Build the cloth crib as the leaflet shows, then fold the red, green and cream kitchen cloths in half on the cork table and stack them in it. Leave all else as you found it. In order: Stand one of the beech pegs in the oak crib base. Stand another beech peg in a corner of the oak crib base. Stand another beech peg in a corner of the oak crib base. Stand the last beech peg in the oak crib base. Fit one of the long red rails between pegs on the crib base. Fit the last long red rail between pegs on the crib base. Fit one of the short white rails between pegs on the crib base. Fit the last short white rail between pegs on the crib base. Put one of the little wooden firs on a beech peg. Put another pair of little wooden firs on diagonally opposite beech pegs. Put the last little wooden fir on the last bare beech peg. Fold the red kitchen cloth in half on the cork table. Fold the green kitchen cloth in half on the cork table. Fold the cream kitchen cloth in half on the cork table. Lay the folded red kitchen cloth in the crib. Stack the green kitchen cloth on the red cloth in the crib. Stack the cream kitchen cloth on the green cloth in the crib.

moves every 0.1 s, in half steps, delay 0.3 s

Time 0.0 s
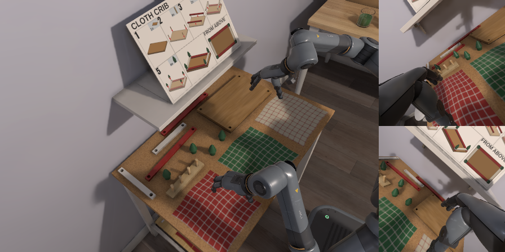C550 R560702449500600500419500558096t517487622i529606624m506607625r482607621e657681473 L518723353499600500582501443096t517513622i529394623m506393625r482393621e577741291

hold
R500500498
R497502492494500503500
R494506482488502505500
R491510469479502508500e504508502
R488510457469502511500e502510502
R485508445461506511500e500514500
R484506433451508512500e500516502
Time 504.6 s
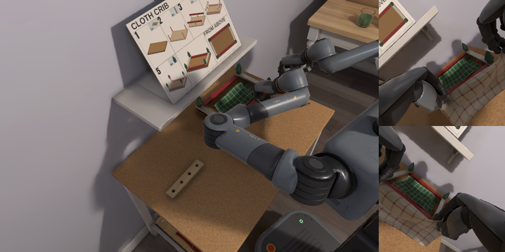C550 R590719486497600505428494569000t517540622i524556624m506554623r486542557e693645447 L558717453494600504572507431000t517457622i524447624m506446624r486458557e507670377

R474498498 L474498500500502502500
R482498500 L482498500
R488498499 L486498499
R494500499500502502500 L492498501502500500500
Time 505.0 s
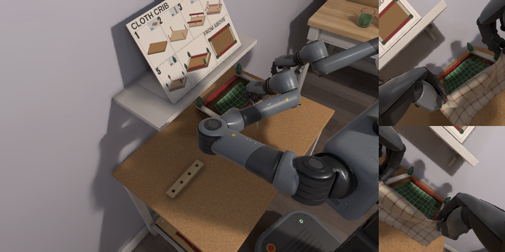C550 R582718486495600506429492570000t517540622i524556624m506554623r486542557e688646451 L550717453493600505571509430000t517457622i524447624m506446624r486458557e503669372

R496500498 L496500500
hold
L498500500
R500500500
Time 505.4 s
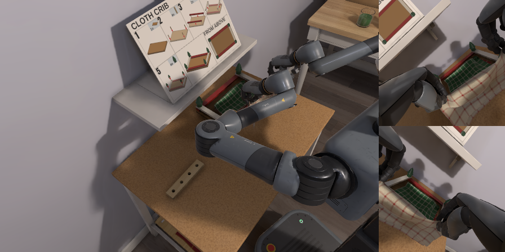C550 R579718486495600506430492571000t517540622i524556624m506554623r486542557e686647453 L546717453492600505570510430000t517457622i524447624m506446624r486458557e501669370

hold
hold
hold
hold
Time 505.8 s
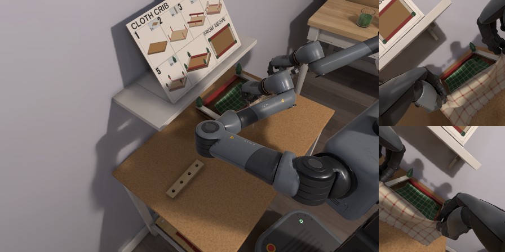C550 R579718486494600506430491571000t517540622i524556624m506554623r486542557e685647453 L546717453492600506570510430000t517457622i524447624m506446624r486458557e501669370

hold
hold
hold
hold
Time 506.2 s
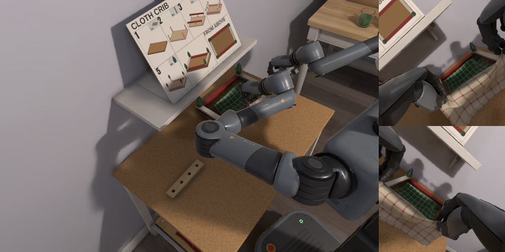C550 R579718486494600506430491571000t517540622i524556624m506554623r486542557e685647453 L546717453492600506570510430000t517457622i524447624m506446624r486458557e501669370

hold
R496500504 L496500502
R493500507 L495500506
R489502511502500500500 L489502511
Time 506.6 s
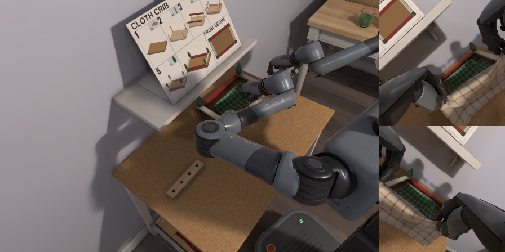C550 R579718486494600506430491571000t517540622i524556624m506554623r486542557e685647453 L546717453492600506570510430000t517457622i524447624m506446624r486458557e501669370

R487502515 L487502513500500502500e502492504
R485502517502500502500 L483502517502500502500
R484502519 L484502519
R483504517502500502500 L483504517502500502500
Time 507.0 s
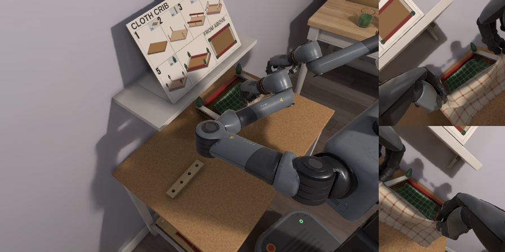C550 R576718488494600507430491571000t517540622i524556624m506554623r486542557e683647454 L544717456491599506571510430000t517457622i524447624m506446624r486458557e501668370

R482502520 L484504519
R482502520502500502500 L484504519502500502500
R482502520 L482502520
R483504517502500502500 L481502518502502502500
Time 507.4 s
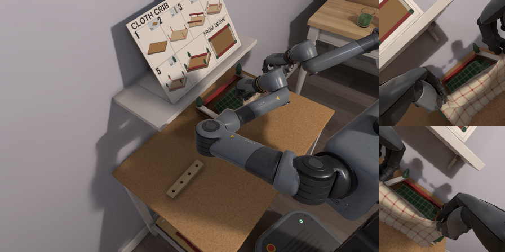C550 R573719492494599508430490571000t517540622i524556624m506554623r486542557e681648456 L541718459490599507570512430000t517457622i524447624m506446624r486458557e501668370

R481504518 L481504518
R481504518502500502500 L481506518
R482504520 L483504517502500500500
R483506517500500502500 L481504518
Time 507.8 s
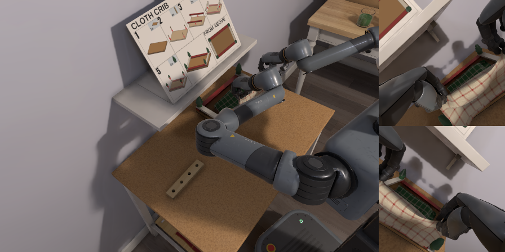C550 R570720496493599509430488571000t517540622i524556624m506554623r486542557e677650458 L537718463489599508570513430000t517457622i524447624m506446624r486458557e502668370

R481506518e480500506 L481506518502500502500e504496506
R483506517 L481508518
R483508515502500502500 L483508515
R487516513 L485514513
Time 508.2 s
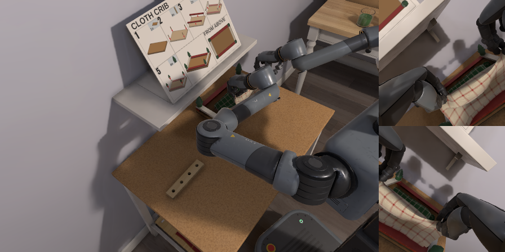C550 R566721500491599510430487570000t517540622i524556624m506554623r486542557e673651460 L533719468489599509570514430000t517457622i524447624m506446624r486458557e502669371

R489520511 L489520511
R491522509 L493522509
R494524504 L495524506
R498522504 L496522504
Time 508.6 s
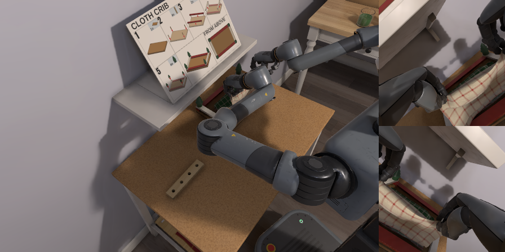C550 R562724504491599510430486570000t517540622i524556624m506554623r486542557e668653461 L529723471488599509570515430000t517457622i524447624m506446624r486458557e503670372

R498516502 L498518502
R498512502 L498512500
R498508502 L498508500
R498504500 L500504500
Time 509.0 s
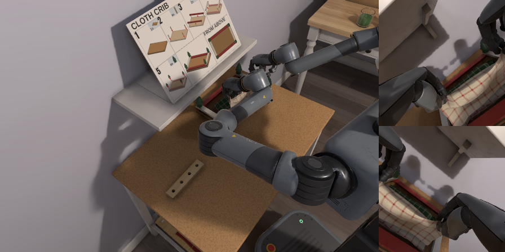C550 R561729505491599510430486570000t517540622i524556624m506554623r486542557e667656462 L528727472488599509570515430000t517457622i524447624m506446624r486458557e504672372

R500502500 L500502500
R500502500 L500502500
hold
hold
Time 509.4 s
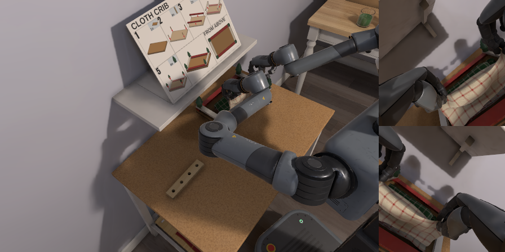C550 R561730505491599510430486570000t517540622i524556624m506554623r486542557e666657462 L528729472488599509570515430000t517457622i524447624m506446624r486458557e504673372

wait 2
R500502500 L500502500
R498504502 L498504502
R494508504 L494508504
R493510507 L493510507
R491512509 L491512509
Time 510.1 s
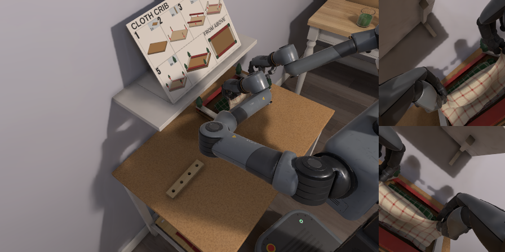C550 R561731505491599511430486570000t517540622i524556624m506554623r486542557e666657462 L528729473488599509570515430000t517457622i524447624m506446624r486458557e504673372

R491514511 L489512511
R491514511 L489514511e504500506
R489512509 L491514509502500502500
R489512511502500502500 L489512509
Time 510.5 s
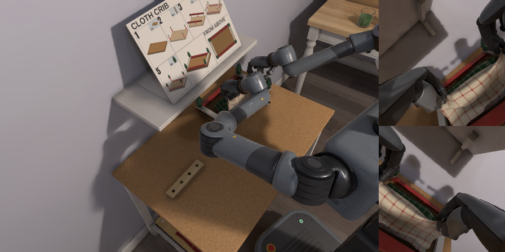C550 R559733506491599510430486570000t517540622i524556624m506554623r486542557e664659463 L527731474488599509570515430000t517457622i524447624m506446624r486458557e504674373

R489512509 L491512509
R491512511502500502500 L491512509502500502500
R491512509502500502500 L491512511
R491512509502500502500 L489512511502500502500
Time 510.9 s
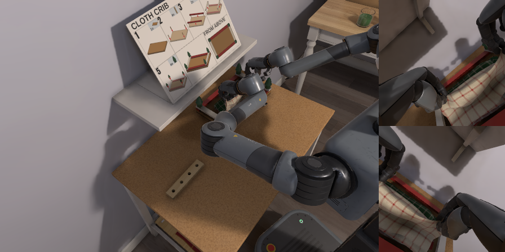C550 R557736509490599511430485570000t517540622i524556624m506554623r486542557e660662464 L524734477488599510570516430000t517457622i524447624m506446624r486458557e505675374

R489510511502500502500 L489510509
R489512511502500502500 L489512509502500502500
R489512509 L489512511502500502500
R491512511e486508501 L489512511
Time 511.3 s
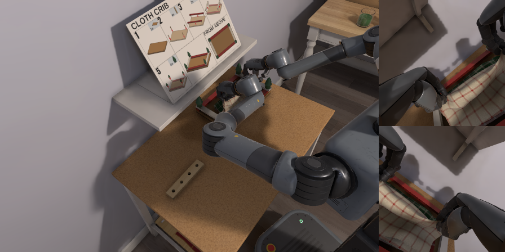C550 R555738511489599512430484570000t517540622i524556624m506554623r486542557e659664464 L522737479487598511569517430000t517457622i524447624m506446624r486458557e506676375

R489512511502500502500e484508501 L489510511
R489510511 L489512511502500502500
R491510511 L489510511
R491510509 L491510507
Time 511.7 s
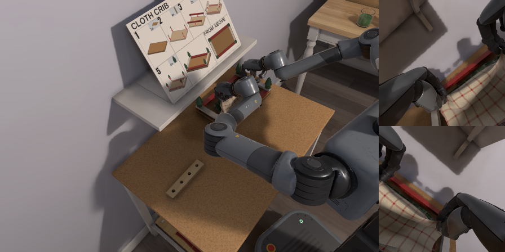C550 R552741514489598513430483570000t517540622i524556624m506554623r486542557e655666464 L519740481486598512569519430000t517457622i524447624m506446624r486458557e508678376

R493508507500500502500 L495506506
R494504504t501508498 L494506504
R496502504 L496502504
L498502502
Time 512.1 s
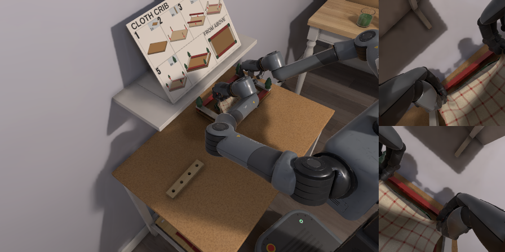C550 R550743516488598514431482570000t517540622i524556624m506554623r486542557e653668464 L517741483485598513569520430000t517457622i524447624m506446624r486458557e509679376

R498500502m500497499
Rt501508497i499493498m500496499
R500500500 L500500500
hold
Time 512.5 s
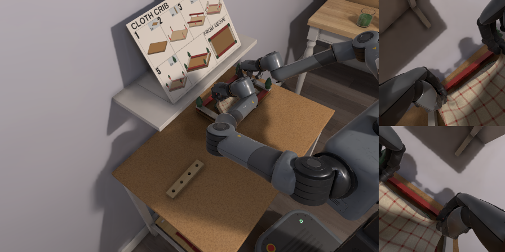C550 R549744516487598514431481570000t517541622i524556624m506554623r486542557e652669464 L516742484485598513569520430000t517457622i524447624m506446624r486458557e509680377

Rt501509497m500496498
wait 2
Rt501507498i500495498m500498499 Lt501495498i500502499m500502498r500500501
R500500500t500497500i500504499m500506500r500499504 L498500500t500505501i501494501m500494500r500501504
Rt500485501i501513500m500515501r500499505 Lt500517502i501488501m500485501r500500507
Rt500481501i501516500m500517501r500497507 Lt500521502i501484501m500483501r500502509
Rr500499507 Li501486500
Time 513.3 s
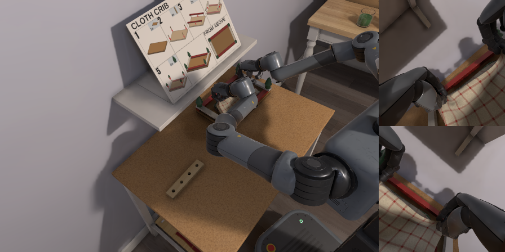C550 R549744517487598514431481570000t517540622i524556625m506554624r486542557e652669464 L516743484485598513569520430000t517457622i524446624m506446623r487458557e509680377

Li501492500
hold
hold
hold
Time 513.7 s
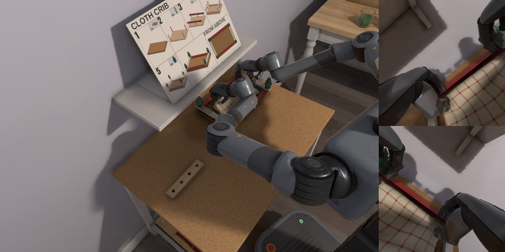C550 R549744517487598514431481570030t517524623i526570624m506570624r487540564e652669464 L516743484485598513569520430029t517476624i526431625m506430624r487460566e509680377

hold
R498498500 L500498500
R498496500 L500494502
R500492500 L500492502
R500490500 L500490500
R500490500 L500490498e496488500
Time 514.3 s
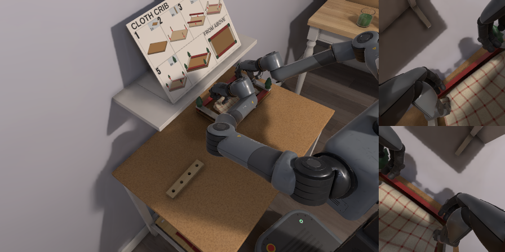C550 R549744517487598514431481570034t517522623i526572624m506572625r487541567e651669464 L516743484485598513569520430034t517478624i526428625m506428624r487460567e509680377

R502490500 L500490498
R504492498 L502490498
R502490498 L502490498
R502490498 L502492498
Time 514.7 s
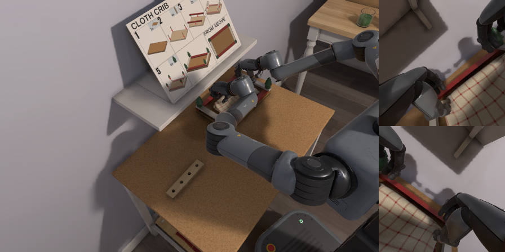C550 R549742517487598514431481570034t517522623i526572624m506572625r487541567e652668464 L516741484485598513569520430034t517478624i526428625m506428624r487460567e509679377

R502492498 L502492498
R500494498 L502494498
hold
R500496500 L500498500
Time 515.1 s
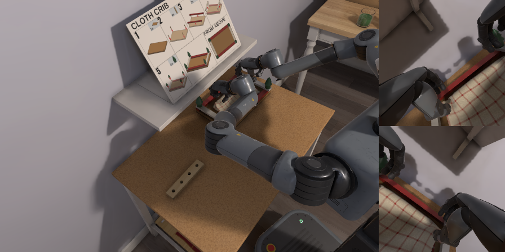C550 R549741516487598514431481570034t517522623i526572624m506572625r487541567e653667464 L516739484485598513569520430034t517478624i526428625m506428624r487460567e508677377

hold
L502498500
hold
hold
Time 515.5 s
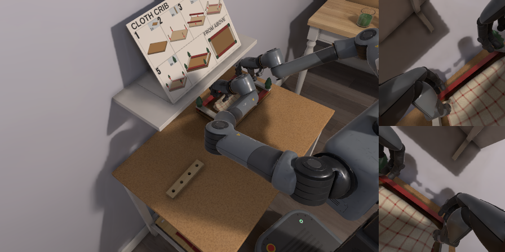C550 R549740516487598514431481570034t517522623i526572624m506572625r487541567e653666464 L517738484485598513569520430034t517478624i526428625m506428624r487460567e508677377

hold
R509496491t500494500i501506500m500506500 L509496491t500505500i501495500m500494500
R520492480t500488500i501511500m500512500 L518490480t500511500i501489500m500489500
R533486469500500498500t500484500i501516500m500516500 L529484467t500516500i501485500m500485500
R543482462t500482500i502517500m500517500e546472496 L541480460498498498500t500518500i502483500m500483500
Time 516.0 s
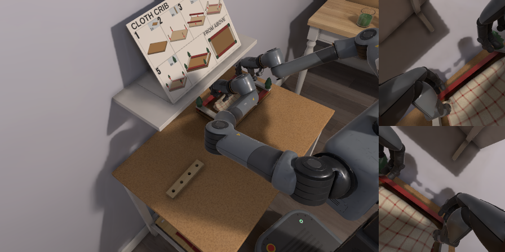C550 R550739516487598514431481570036t517520623i526573624m506573625r487541567e654666464 L517738483485598513569520430036t517479624i526427625m506427624r487460567e508677376

R550478456498500498500t500482500i502517500m500517500 L548478454t500518500i501486500m500483500
R554476453t500482499i501513500m500517500 L552478449498500498500t500517499i502484499m500482500
R556478451498500498500i501509500m500513500 L554478447498500496500t500513498i501487499m500487500e487490487
R556476451498500496500i501505499 L554476447498498496500e489486491
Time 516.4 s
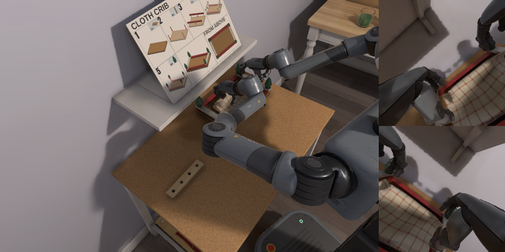C550 R557736509488598514431482570072t517502624i528592625m506591625r487541567e661663464 L524734477486598512570519431071t517497624i528409625m506409625r487460567e506676374

R556476449i500504499 L554476447i500497499m500497500
R556474449496500498500t500499500 L554476445498498498500
R556476451496500496500 L551478443498498496500
R558478455 L549478444498498496500
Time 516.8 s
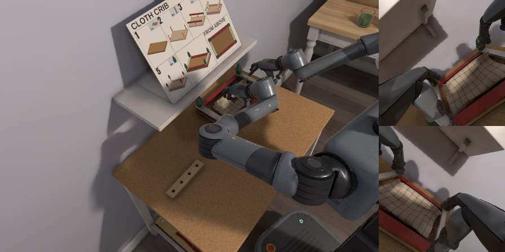C550 R570730497489599513431483570096t517488622i529605624m506607625r487541567e677656459 L537729464488599512571517431096t517512622i529394624m506393625r487460567e503674371

R561482457498500496500 L543480440498496498500e496498494
R565484458 L539484436496496498500e496496494
R567484462496500496500 L534486433e493498491
R565486466 L530486431496498498500e491502487
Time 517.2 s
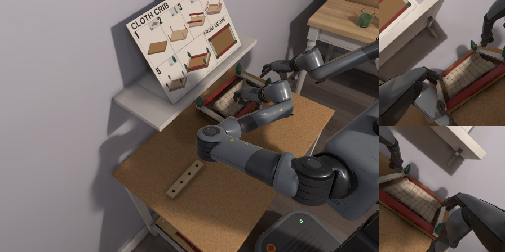C550 R581726489490599511430485570096t517487622i529606623m506607625r487541567e686652454 L546725453490599511572515432096t517513622i529394623m506393625r487460567e502674369

R556488473496500498500 L523490438496496496500e493504489
R546492480498500496500 L516492450
R531496489 L511496467
R520498494e510486479 L506498481
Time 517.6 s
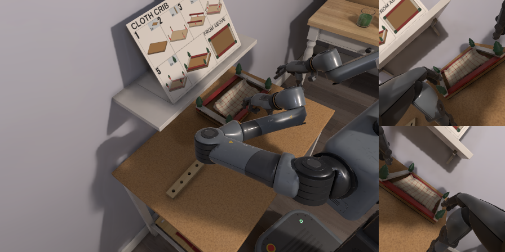C550 R595722481492599510430488571096t517487622i529606623m506607625r487541567e698647443 L553721439491599509573513433096t517513622i529394623m506393625r487460567e500674367

R514498495e507488485 L505498488
R509496493e507492487 L503498490
R509498493e507498489 L503500490
R506500496e503500494 L501500494500498500500
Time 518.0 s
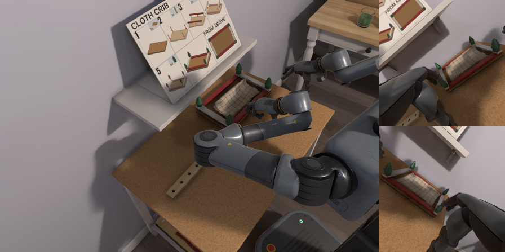C550 R601721478493599509430489571096t517487622i529606623m506607625r487541567e704644437 L556721432492599508574512434096t517513622i529394623m506393625r487460567e499675366

R502500498498500500500e502502496
L500500500
hold
hold
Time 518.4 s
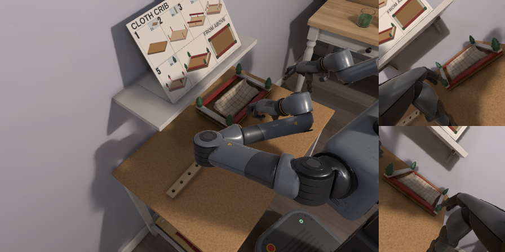C550 R603721477493599508430489571096t517487622i529606623m506607625r487541567e705643434 L556720431491599508575512435096t517513622i529394623m506393625r487460567e499675365

hold
hold
hold
hold
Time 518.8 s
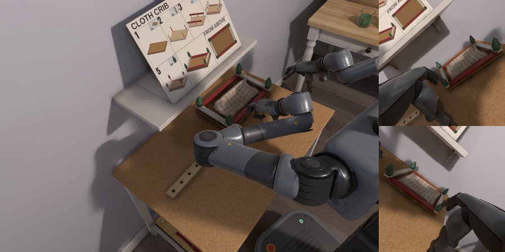C550 R603721477493599508430490571096t517487622i529606623m506607625r487541567e705643434 L556720431491599508575512435096t517513622i529394623m506393625r487460567e499675365

hold
hold
hold
hold
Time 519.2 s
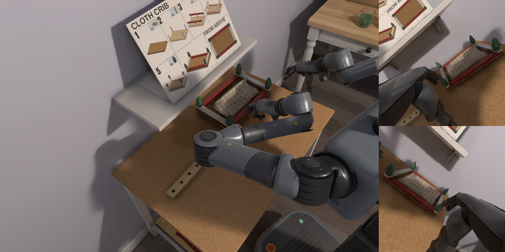C550 R603721477493599508430490571096t517487622i529606623m506607625r487541567e705643434 L556720431491599508575512435096t517513622i529394623m506393625r487460567e499675365

hold
hold
hold
hold
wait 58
done
